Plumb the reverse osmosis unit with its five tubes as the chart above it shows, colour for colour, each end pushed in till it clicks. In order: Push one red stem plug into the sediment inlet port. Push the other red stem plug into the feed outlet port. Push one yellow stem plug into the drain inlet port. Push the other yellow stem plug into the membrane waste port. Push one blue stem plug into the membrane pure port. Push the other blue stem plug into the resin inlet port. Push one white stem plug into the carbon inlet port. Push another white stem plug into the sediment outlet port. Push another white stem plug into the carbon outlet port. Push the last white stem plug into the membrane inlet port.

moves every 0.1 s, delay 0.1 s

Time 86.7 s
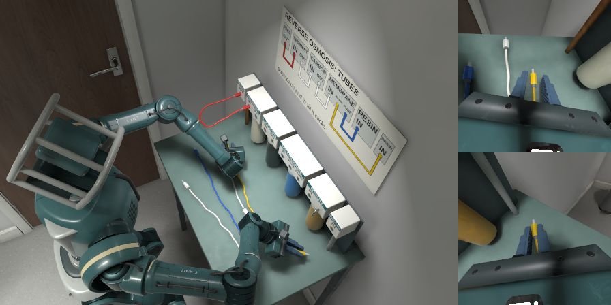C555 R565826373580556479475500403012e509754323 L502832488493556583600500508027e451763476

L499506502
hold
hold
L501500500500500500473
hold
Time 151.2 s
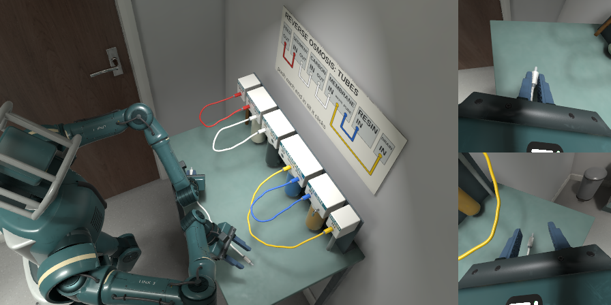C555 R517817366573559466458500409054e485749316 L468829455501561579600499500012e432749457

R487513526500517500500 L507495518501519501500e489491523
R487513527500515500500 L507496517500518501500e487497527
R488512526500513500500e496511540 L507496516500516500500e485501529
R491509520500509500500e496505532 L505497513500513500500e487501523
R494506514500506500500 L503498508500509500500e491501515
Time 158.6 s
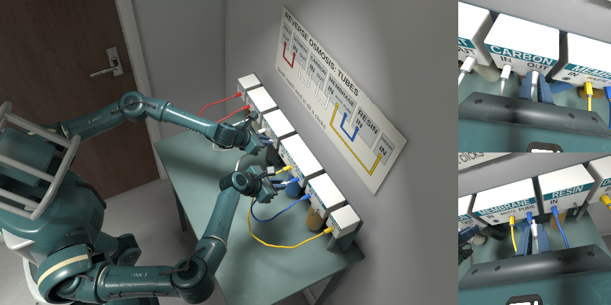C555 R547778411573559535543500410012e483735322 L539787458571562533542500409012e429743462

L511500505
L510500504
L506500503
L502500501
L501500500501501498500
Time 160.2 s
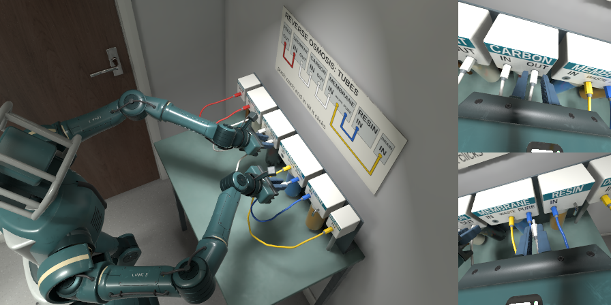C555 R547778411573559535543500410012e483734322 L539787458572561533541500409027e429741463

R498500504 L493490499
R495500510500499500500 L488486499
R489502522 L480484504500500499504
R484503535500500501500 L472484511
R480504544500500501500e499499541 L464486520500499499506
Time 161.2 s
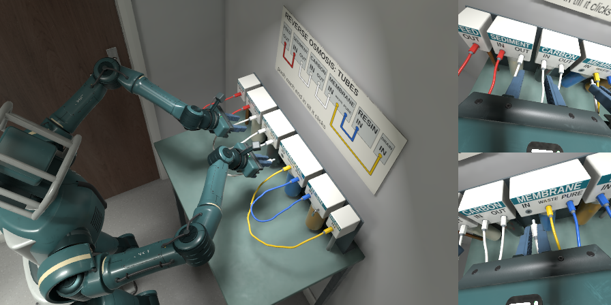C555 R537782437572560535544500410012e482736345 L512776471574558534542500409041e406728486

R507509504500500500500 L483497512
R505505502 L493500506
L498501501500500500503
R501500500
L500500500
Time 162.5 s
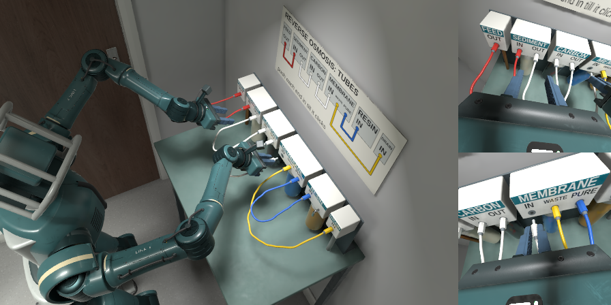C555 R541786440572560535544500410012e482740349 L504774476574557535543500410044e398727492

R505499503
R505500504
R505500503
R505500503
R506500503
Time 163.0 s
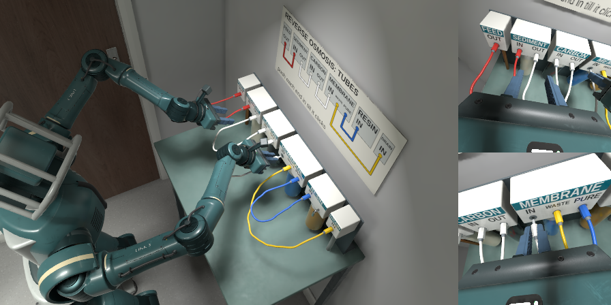C555 R543786442572560535543501410012e481741352 L504774476574557535543500410044e398727492

R506500504
R507500503
R507500504
R509500504
R509500504
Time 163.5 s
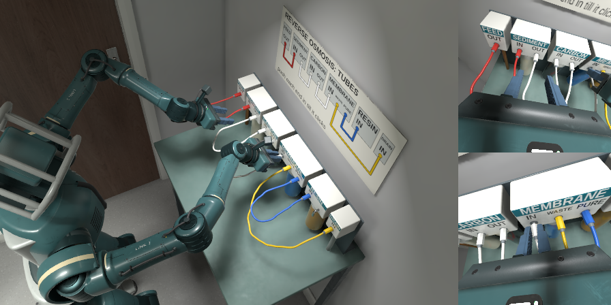C555 R546786444571561534543500410012e480742355 L504774476574557535543500410044e398727492

R511500505
R511500505
R511500505
R511500505501500498500
hold
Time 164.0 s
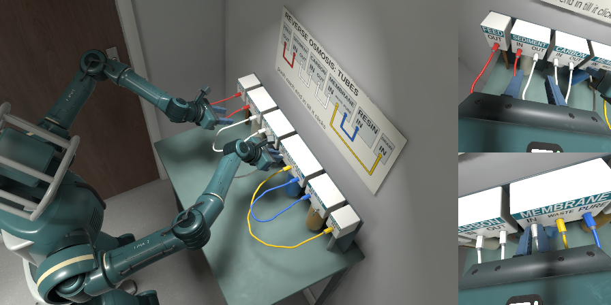C555 R548786444570563534543500410012e479744358 L503774476574557535543500410044e398727492

R506500503
R502499501
R500499500
R499499500
R499499500
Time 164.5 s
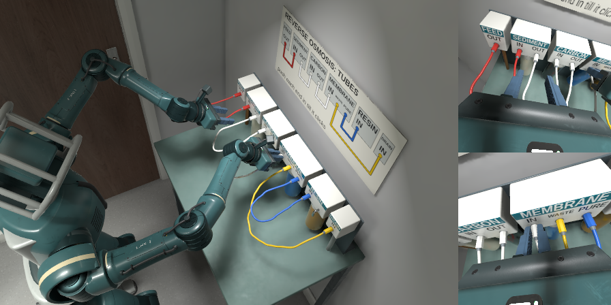C555 R548786444571561534543500410012e480743356 L504774477574557535543500410044e398727492

hold
hold
R499499500500500500515
hold
hold
hold
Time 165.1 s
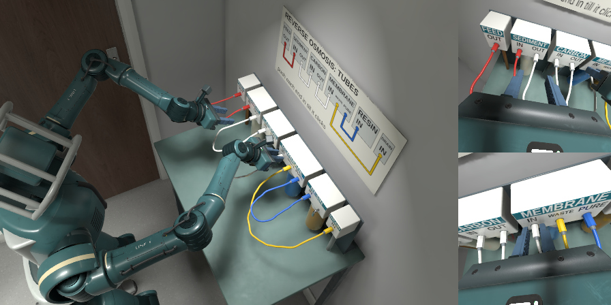C555 R547786444572561534543500410026e480743356 L504774476574557535543500410044e398727492

R499499499 L498499500
R497496498 L492496501
R493491496 L482490503
R489485493 L471485504501499500500
R483480487500500499503e502481481 L464481504
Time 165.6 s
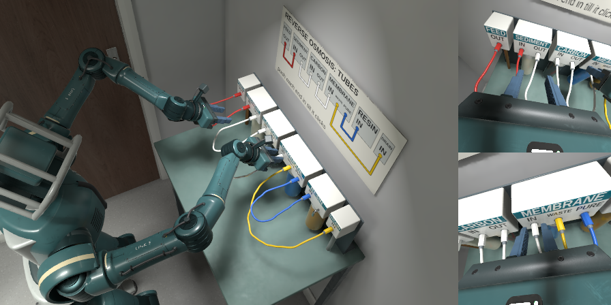C555 R546784443572561534543500410027e480741354 L500772477574557535543500410044e394726494

R478479479e502477472 L462480504
R473479471500500499505e502477463 L467483504
R470480465e501480458 L477489503
R468481461500500499504e498480456 L488494502
R468482461500500499500 L496498500
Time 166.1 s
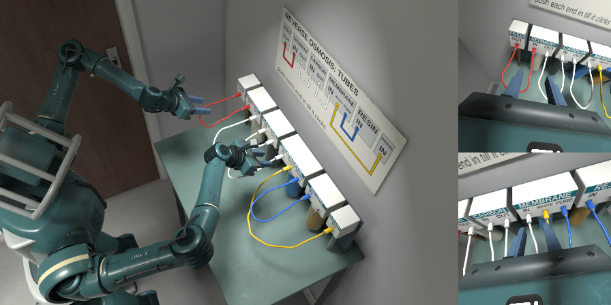C555 R533773431573559535543500410035e481730338 L483763479574557536544500410044e378723499

R468482462500500499504
R471483465501500499500 L500500500
R477487472
R485492481e494493481
R491495489499500500500
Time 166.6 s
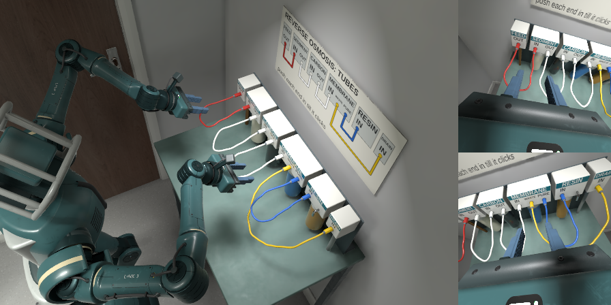C555 R518764412574557536544500410043e479724318 L482763479574557536544501410044e377723499

hold
hold
hold
hold
hold
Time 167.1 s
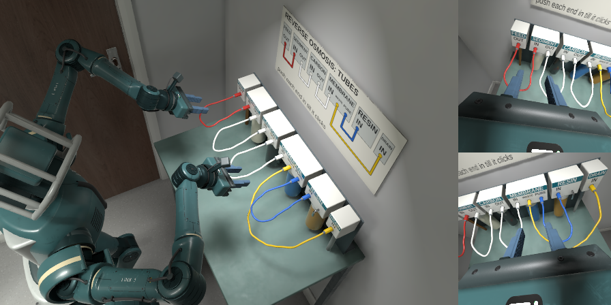C555 R515763409574557536544500410043e478723315 L482763480574557536544501410044e377723499

hold
hold
hold
hold
hold
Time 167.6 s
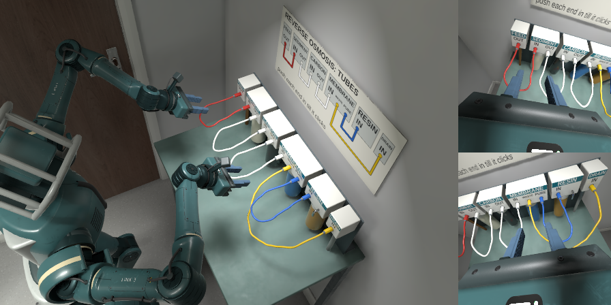C555 R515763409574557536544500410043e478723315 L482763479574557536544501410044e377723499

hold
hold
hold
hold
hold
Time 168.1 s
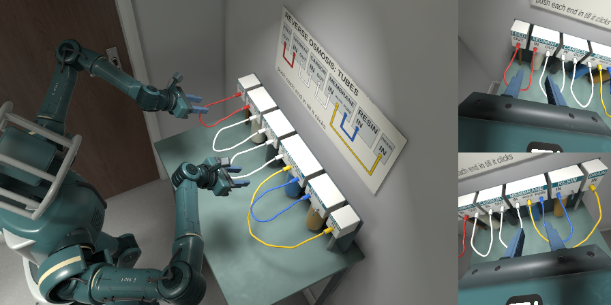C555 R515763409574557536544500410043e478723315 L482763479574557536544501410044e377723499

done
